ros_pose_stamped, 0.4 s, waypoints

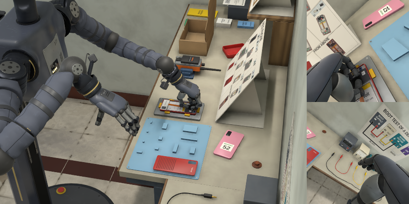R 430 -281 366, 0 0 -100, 100 0 0, 96, tips 15 -12 123, 21 106 124, 4 106 125, -13 107 122, -28 104 102. L 550 269 14, 0 0 -100, -100 1 0, 1, tips 17 -35 106, 18 -58 107, 6 -44 74, -10 -40 66, -21 -39 59. Base. Camera 841 -1369 1339, -21 76 -61, 97 23 -4
right_pose: {position: {x: 0.4297, y: -0.2809, z: 0.3663}, orientation: {x: -0.707, y: -0.707, z: 0.000, w: 0.000}}
right_gripper: {position: 0.0960}
right_thumb: {thumb_x: 0.0149, thumb_y: -0.0120, thumb_z: 0.1231}
right_index: {index_x: 0.0211, index_y: 0.1056, index_z: 0.1242}
right_middle: {middle_x: 0.0039, middle_y: 0.1063, middle_z: 0.1253}
right_ring: {ring_x: -0.0125, ring_y: 0.1067, ring_z: 0.1216}
right_little: {little_x: -0.0282, little_y: 0.1044, little_z: 0.1022}
left_pose: {position: {x: 0.5496, y: 0.2688, z: 0.0135}, orientation: {x: 0.705, y: -0.709, z: 0.000, w: 0.002}}
left_gripper: {position: 0.0011}
left_thumb: {thumb_x: 0.0174, thumb_y: -0.0348, thumb_z: 0.1063}
left_index: {index_x: 0.0184, index_y: -0.0581, index_z: 0.1072}
left_middle: {middle_x: 0.0061, middle_y: -0.0436, middle_z: 0.0740}
left_ring: {ring_x: -0.0098, ring_y: -0.0400, ring_z: 0.0657}
left_little: {little_x: -0.0213, little_y: -0.0389, little_z: 0.0595}
base: {forward: 0.0000, left: 0.0000, turn_left: 0.000}

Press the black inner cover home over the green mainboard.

right_pose: {position: {x: 0.4295, y: -0.2810, z: 0.3663}, orientation: {x: -0.707, y: -0.707, z: 0.000, w: 0.000}}
left_pose: {position: {x: 0.5490, y: 0.2681, z: -0.0072}, orientation: {x: 0.705, y: -0.709, z: -0.001, w: 0.002}}
left_gripper: {position: 0.0014}
left_thumb: {thumb_x: 0.0174, thumb_y: -0.0353, thumb_z: 0.1054}
left_index: {index_x: 0.0186, index_y: -0.0591, index_z: 0.1076}
left_middle: {middle_x: 0.0064, middle_y: -0.0437, middle_z: 0.0735}
left_ring: {ring_x: -0.0099, ring_y: -0.0403, ring_z: 0.0658}
left_little: {little_x: -0.0214, little_y: -0.0392, little_z: 0.0594}
